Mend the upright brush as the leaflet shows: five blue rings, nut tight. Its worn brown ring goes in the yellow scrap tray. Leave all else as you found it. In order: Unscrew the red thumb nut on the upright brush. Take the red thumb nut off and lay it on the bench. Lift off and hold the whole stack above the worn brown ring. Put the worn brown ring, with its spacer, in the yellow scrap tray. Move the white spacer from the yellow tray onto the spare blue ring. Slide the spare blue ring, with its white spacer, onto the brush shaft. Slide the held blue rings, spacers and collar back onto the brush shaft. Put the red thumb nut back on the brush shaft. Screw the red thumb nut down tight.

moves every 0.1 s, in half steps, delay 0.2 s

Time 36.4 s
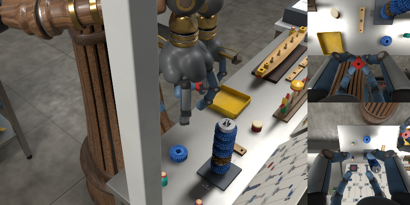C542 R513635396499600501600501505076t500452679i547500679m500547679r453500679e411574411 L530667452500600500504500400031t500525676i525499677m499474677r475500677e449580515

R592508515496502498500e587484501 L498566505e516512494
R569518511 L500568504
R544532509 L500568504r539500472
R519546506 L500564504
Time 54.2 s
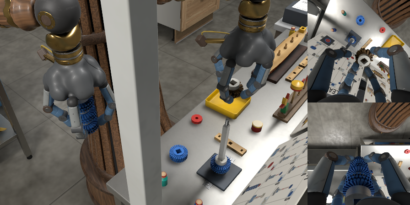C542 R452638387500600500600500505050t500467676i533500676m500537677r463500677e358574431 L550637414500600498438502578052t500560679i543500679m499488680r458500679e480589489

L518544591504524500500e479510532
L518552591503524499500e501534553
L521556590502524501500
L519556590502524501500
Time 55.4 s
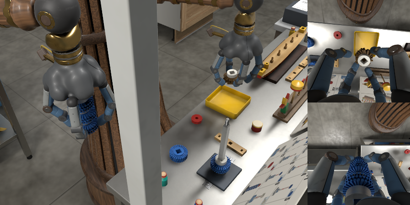C542 R452638387500600500600500504050t500467676i533500676m500537677r463500677e358574431 L561672466500600499488501599052t500560679i543500679m499488680r458500679e469597515

hold
hold
Rt499522488r544506471
hold
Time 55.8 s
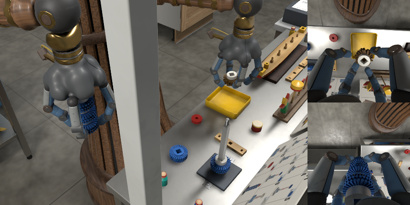C542 R452638387500600500600500505050t500467676i533500676m500537677r463500677e358574431 L561675468499600500491500600052t500560679i543500679m499488680r458500679e470598516

L499508506
L500526511499502497500
L500544515e493494497
L499554517e490484478
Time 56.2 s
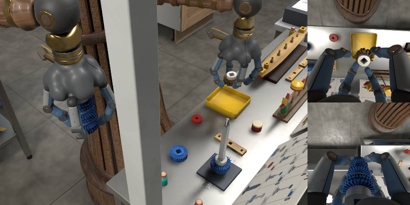C542 R452638387500600500600500505050t500467676i533500676m500537677r463500677e358574431 L561676468499600500491500600052t500560679i543500679m499488680r458500679e470598517

L497554516e497490483
L497552516
L499548513
L499540506
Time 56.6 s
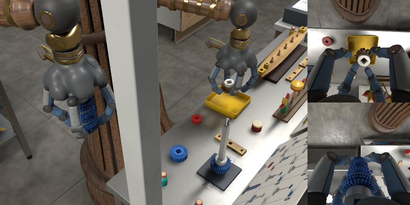C542 R452638387500600500600500505050t500467676i533500676m500537677r463500677e358574431 L561687471500600499492501600052t500560679i543500679m499488680r458500679e469596515

L500534504
L500530504
L501526503
L501520503500502500500
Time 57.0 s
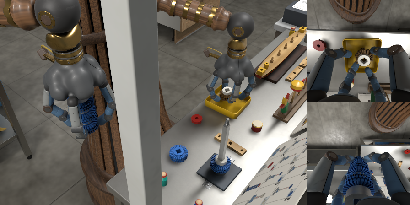C542 R452638387500600500600500505050t500467676i533500676m500537677r463500677e358574431 L561697472500600500492500600052t500560679i543500679m499488680r458500679e470598516

L501514503
Lt500499500m501503498
Li500499501m502503497
Lm503503497
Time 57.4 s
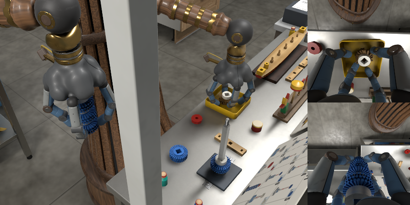C542 R452638387500600500600500505050t500467676i533500676m500537677r463500677e358574431 L561701472500600500493500600052t500560679i542500678m499488680r458500679e472599516

Lt500497500m503506496
Lt500519499i501499501m500492501
Rt499522489m496457473r544506472 Lt500526498i502498501m498492501
Lt500525497m496492501
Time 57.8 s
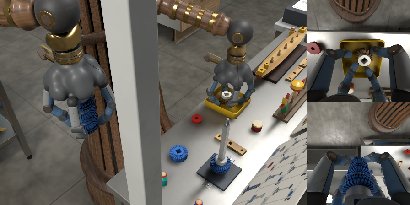C542 R452638387500600500600500505050t500467676i533500676m500537677r463500677e358574431 L561701472500600500493500600054t500562679i542500679m502488679r458500679e472599516

Lt500503500i503498500m498492501
Lt500496501i505495500m500492500
Lt500488502i507493500m501491501
Lt500485501i508492500m501491501
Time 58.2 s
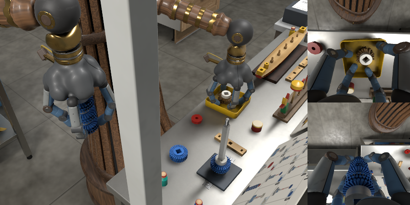C542 R452638387500600500600500505050t500467676i533500676m500537677r463500677e358574431 L560701472499600499493501600081t500581678i540502679m499480680r458500679e472599516

Lt500486501
Lt500498500i503499501
Lt500507500i497506501
Lt500510499i493511500
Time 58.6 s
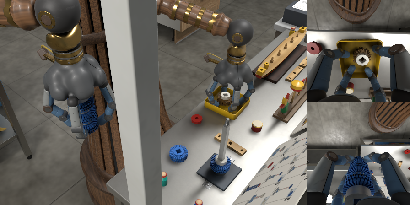C542 R452638387500600500600500505050t500467676i533500676m500537677r463500677e358574431 L561702472500600500493500600075t500564680i547494679m500469681r458500679e472599516

Lt500512499i489513499
Lt500511498i494505499
Rt499522489i467504481m496456472r544506471 Li500497500
L501492507t500491500i497493500m500496498r506500500
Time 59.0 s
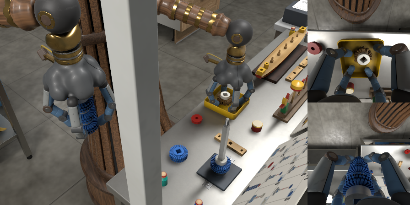C542 R452638387500600500600500504050t500467676i533500676m500537677r463500677e358574431 L561702472500600500493500600086t500573679i541505679m500468681r458500679e472599516

L501478512t500486501i497495500
L500472515t500487501
L500478520t500488500
L498488523t500488500
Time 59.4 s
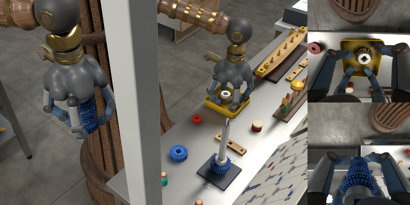C542 R452638387500600500600500505050t500467677i533500676m500537677r463500677e358574431 L561699473500600500493500600085t500570679i537501679m500466679r462500679e471598516

L498496523t500488500e491492491
L500500520t500488500e491490485
Lt500488500
Lt500488500
